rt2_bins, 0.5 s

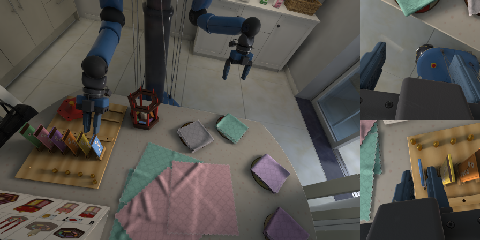R 598 -302 191, 62 -16 -77, -25 -97 0, 22. L 364 340 243, 26 0 -97, 0 -100 0, 94. Base. Camera 965 -120 768, -55 22 -81, 16 98 15

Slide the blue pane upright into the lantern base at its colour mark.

0 144 124 110 128 127 128 194 128 128 128 128 128 128 0 128 128 128
